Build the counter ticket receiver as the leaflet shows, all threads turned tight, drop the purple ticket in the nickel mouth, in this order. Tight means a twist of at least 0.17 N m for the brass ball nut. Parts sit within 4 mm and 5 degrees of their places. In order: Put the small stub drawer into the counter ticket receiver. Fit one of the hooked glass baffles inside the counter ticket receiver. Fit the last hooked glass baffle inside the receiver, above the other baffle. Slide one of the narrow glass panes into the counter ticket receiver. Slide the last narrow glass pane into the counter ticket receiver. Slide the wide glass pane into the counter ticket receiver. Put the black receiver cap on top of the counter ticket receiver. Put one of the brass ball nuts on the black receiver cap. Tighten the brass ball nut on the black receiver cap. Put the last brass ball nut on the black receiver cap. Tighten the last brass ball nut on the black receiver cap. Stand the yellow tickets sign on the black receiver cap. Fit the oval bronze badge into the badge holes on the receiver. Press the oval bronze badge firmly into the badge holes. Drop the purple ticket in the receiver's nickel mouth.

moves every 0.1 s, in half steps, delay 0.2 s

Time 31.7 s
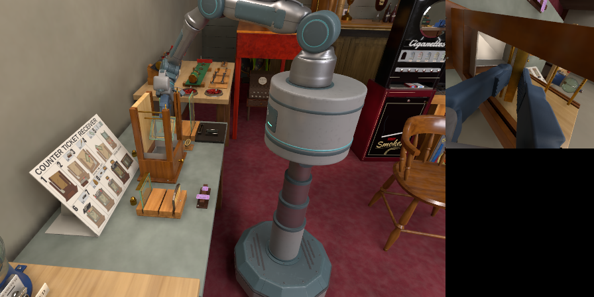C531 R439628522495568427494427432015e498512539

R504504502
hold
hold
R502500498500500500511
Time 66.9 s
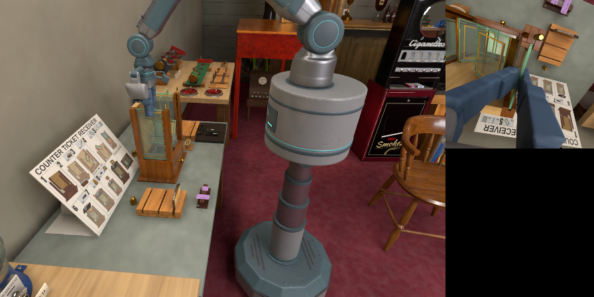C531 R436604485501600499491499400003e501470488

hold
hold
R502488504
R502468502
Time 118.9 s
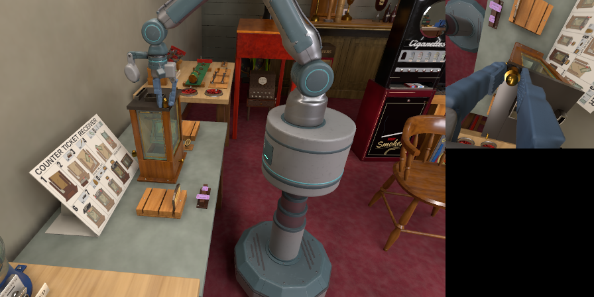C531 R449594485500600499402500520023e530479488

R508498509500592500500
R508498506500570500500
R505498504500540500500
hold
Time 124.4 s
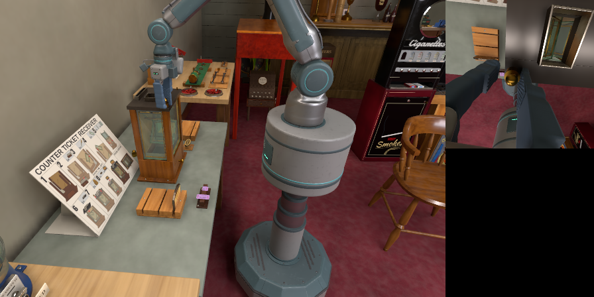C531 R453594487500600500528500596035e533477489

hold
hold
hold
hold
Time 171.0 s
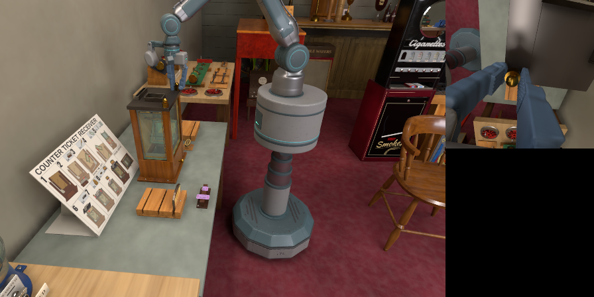C531 R454594532500600500404500528022e531479554

hold
R499498504500502500513
hold
hold
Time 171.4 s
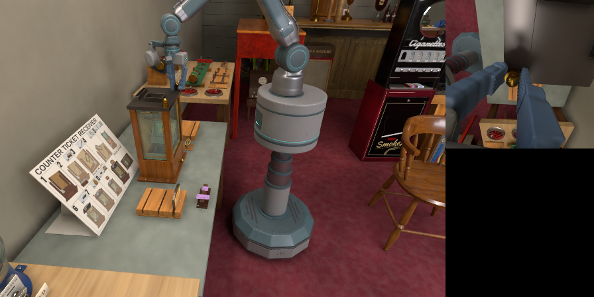C531 R454594532500600500405500530022e531479555

hold
R503494501
R499480503
R497462503
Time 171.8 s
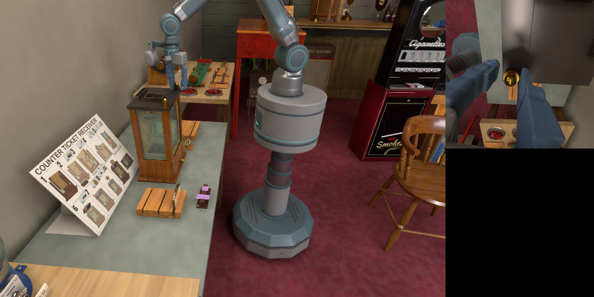C531 R453594532500600500405500531035e531479555

R499442498500498500500
R508434485503494501500
R523454446506486504500
R535486410508478506500
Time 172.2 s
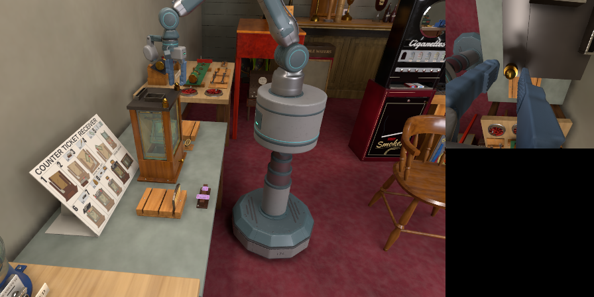C531 R453583531499600501404499529035e535476555

R542514389507476504500
R543532388505478503500
R540544392503480504500
R536548394503480504500
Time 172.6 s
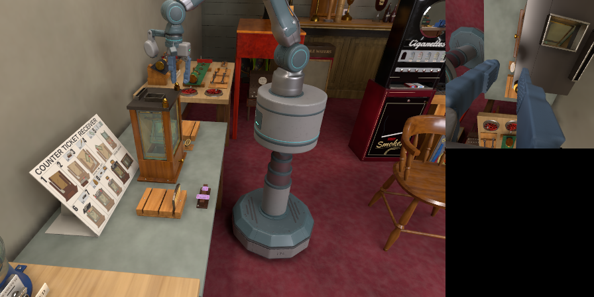C531 R460584512496600505401495515035e539477545

R530554395500482502500
R522560395500484502500
R509568398500488502500
R498576404498490502500
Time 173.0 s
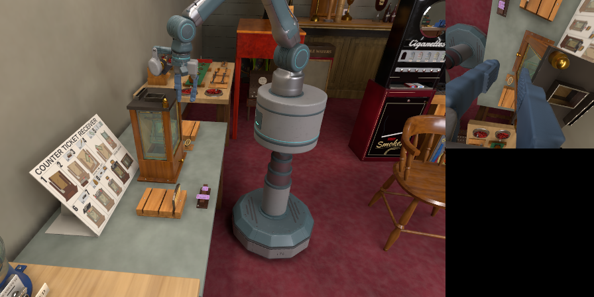C531 R467595489493599507400493501035e536483531

R490584412496496500500
R487590417494502498500
R487594423492506496500
R487598425492508496500
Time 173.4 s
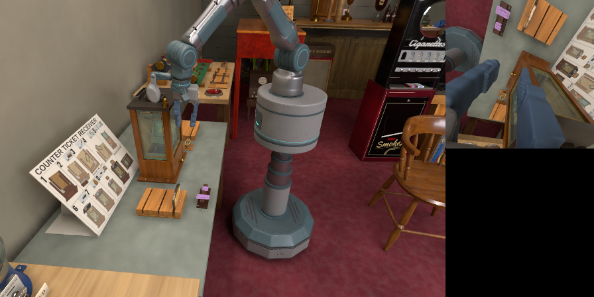C531 R466613468492599507400493496035e529499516

R484598430492510496500
R485598434492512496500
R487592444492510496500
R491580456494510496500
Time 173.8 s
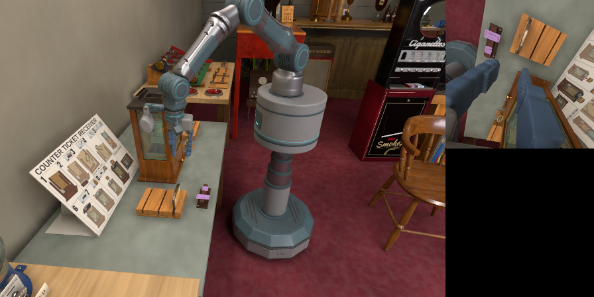C531 R463637450497600503400497503035e521520505

R493560472496508496500
R495540484496506498500
R498518496
hold
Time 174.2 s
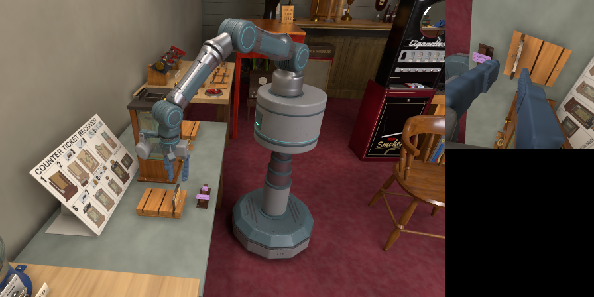C531 R461651442500600501400500509035e517536500

R502496502
hold
R502502502
R504520504500500502500
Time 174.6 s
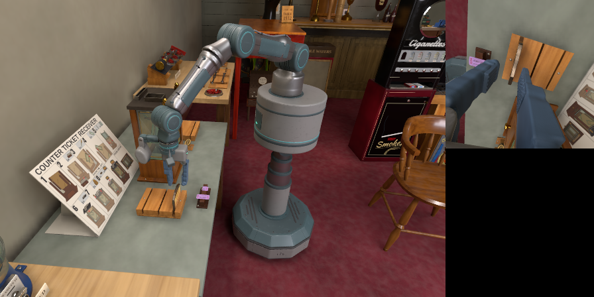C531 R461652442500600500400500509035e517536500

R508538503500498504500
R510546503
R506544501498500502500
R504532502
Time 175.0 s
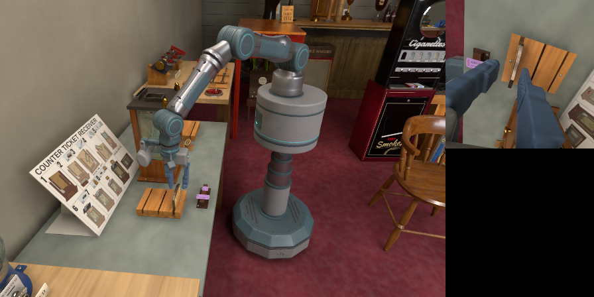C531 R462659442498600500400498508035e517540499

R504520502
R504506502
hold
hold
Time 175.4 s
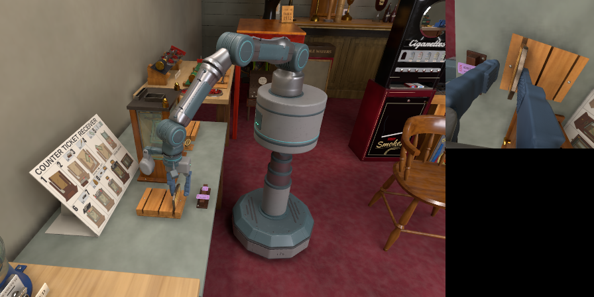C531 R463665442498600500400498509035e517543498

hold
hold
hold
R502496502
hold
hold
R502496502500500500465
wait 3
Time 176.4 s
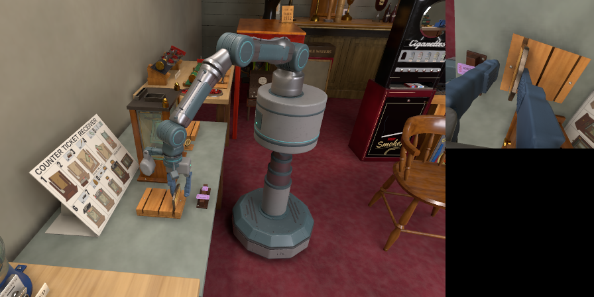C531 R463665442498600500400498509026e517543498

hold
hold
R500488502500500502500
R502472502
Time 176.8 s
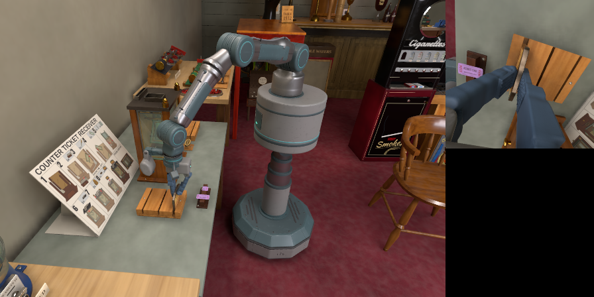C531 R463665442498600500400498509007e517543498

R500450502
R498430504498500500500
R491412511498502498500
R479394518496502496500
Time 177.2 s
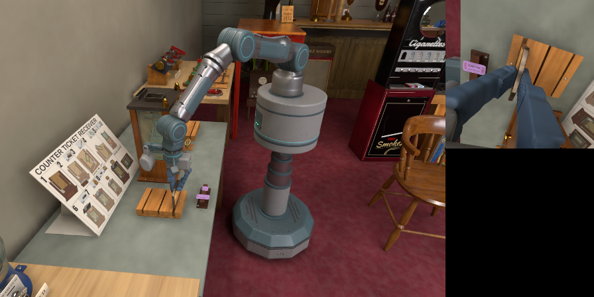C531 R462657442497600499400498509007e518536499

R472386523494504497500
R468384525494504497500
R467384528496502498500
R465386528496502498500
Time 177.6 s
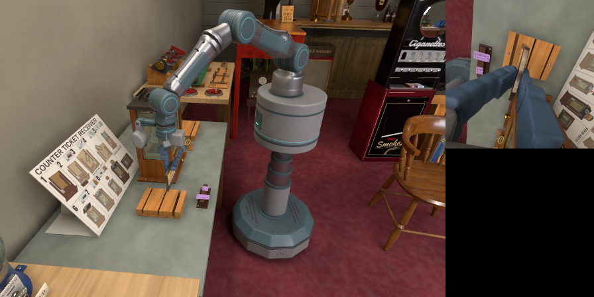C531 R457634446500600495401500511007e518522507

R463386528494504499500
R463386531494504499500
R464386533494502499500
R464386533496502501500
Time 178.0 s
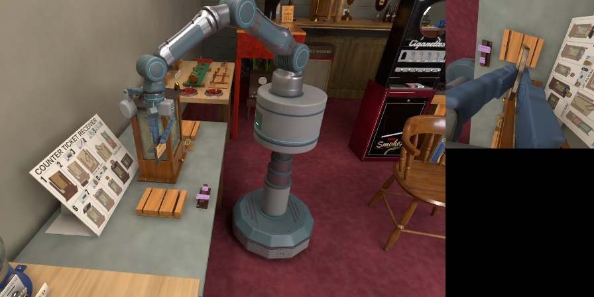C531 R448610452500600491401502514007e518512515

R465388535496502501500
R465390539496502501500
R465396552498502500500
R463404564
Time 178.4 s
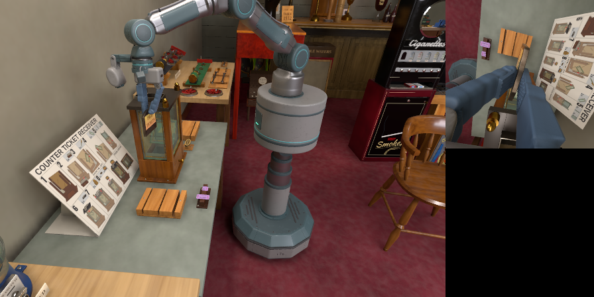C531 R440586459500599488401502515007e517506522

R464420580506500501500
R464438597512498500500
R466454606514496502500
R469468616514496502500
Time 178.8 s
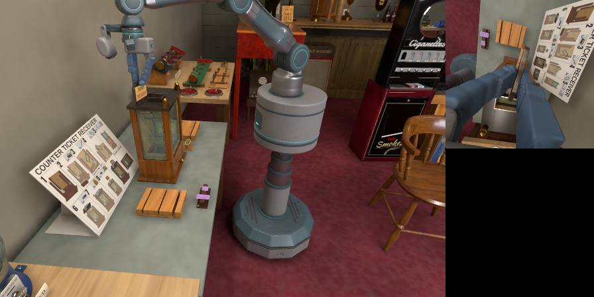C531 R430568478500600493401501514007e514504529

R471478615516496500500
R472486611516496500500
R475498594516496500500
R484510574512496499500
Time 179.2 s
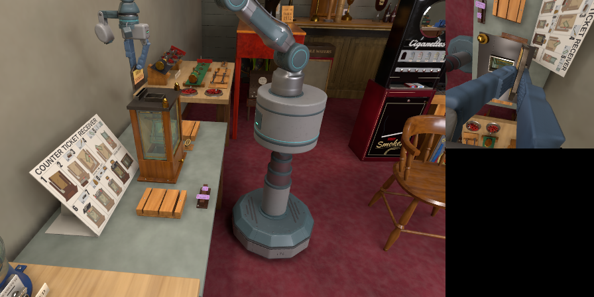C531 R424564500500600502401500512007e511502537

R491518547508496499500
R496522522504498500500
R501520506
R504514502
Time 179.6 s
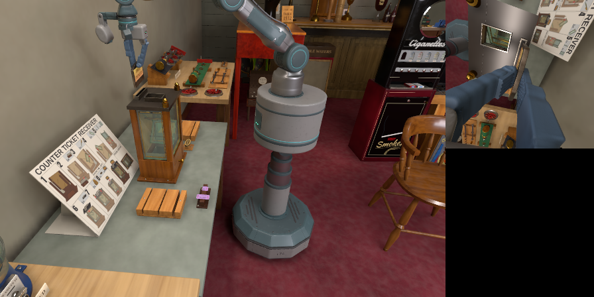C531 R421568510501600508400500509007e510503540

R504506502
R502498504500500500500
hold
hold
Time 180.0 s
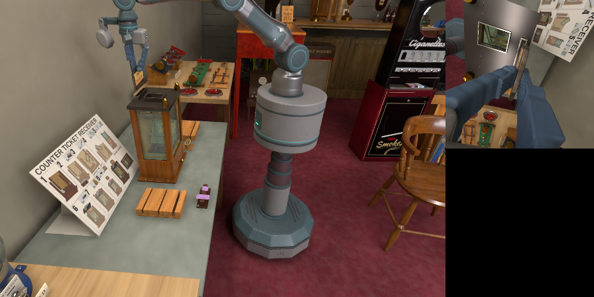C531 R421570510501600509400500509007e509503540

R504496502
R504502500
R504512500
R502518500500500502500
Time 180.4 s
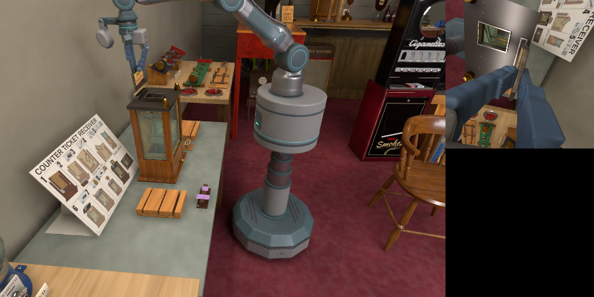C531 R421571510501600509400500509007e509503540

R502516502
R504508502
R508502503
R508502501
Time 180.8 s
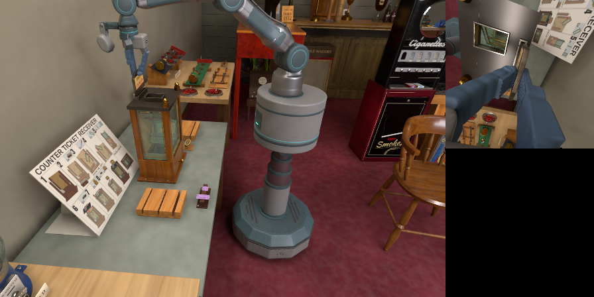C531 R421574510500600509400499509007e510503540

R508504501
R506506499
R502504498
R502504500494500501500
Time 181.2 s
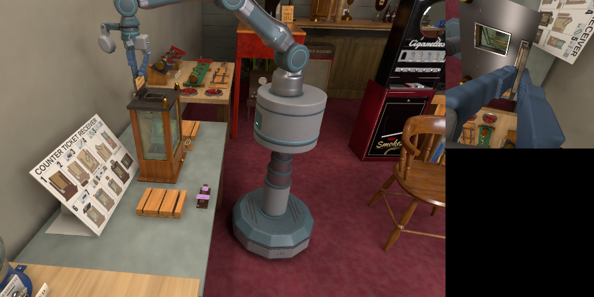C531 R422576509500600509400499509007e510502540

R501508506488500501500
R501512508486500501500
R503514508490500501500
R505510506494500501500
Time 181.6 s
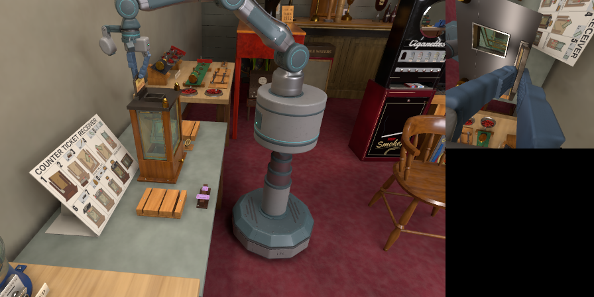C531 R422578510500600503400499509007e511501542

hold
hold
hold
hold
